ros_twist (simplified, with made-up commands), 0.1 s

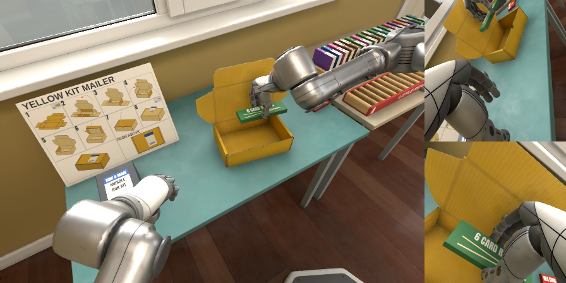R 602 -269 164, 0 0 -100, 85 -53 0, 42, tips 13 19 134, 25 78 135, 7 78 135, -11 78 131. L 589 161 153, 24 -1 -97, -26 96 -8, 55, tips 13 -15 134, 24 -86 135, 6 -86 135, -11 -86 131. Base. Camera 317 232 649, 48 -46 -75, -74 -67 -7

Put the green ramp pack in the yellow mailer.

right_twist: {linear: {x: 0.032, y: 0.043, z: -0.189}, angular: {x: 0.00, y: 0.00, z: 0.00}}
right_gripper: {position: 0.028}
right_thumb: {thumb_x: 0.000, thumb_y: 0.000, thumb_z: 0.000}
right_index: {index_x: 0.000, index_y: 0.000, index_z: 0.000}
right_middle: {middle_x: 0.000, middle_y: 0.000, middle_z: 0.000}
right_ring: {ring_x: 0.000, ring_y: 0.000, ring_z: 0.000}
left_twist: {linear: {x: 0.000, y: 0.000, z: 0.000}, angular: {x: 0.00, y: 0.00, z: 0.00}}
left_gripper: {position: 0.055}
left_thumb: {thumb_x: 0.000, thumb_y: 0.000, thumb_z: 0.000}
left_index: {index_x: 0.000, index_y: 0.000, index_z: 0.000}
left_middle: {middle_x: 0.000, middle_y: 0.000, middle_z: 0.000}
left_ring: {ring_x: 0.000, ring_y: 0.000, ring_z: 0.000}
cmd_vel: {linear: {x: 0.000, y: 0.000}, angular: {z: 0.00}}
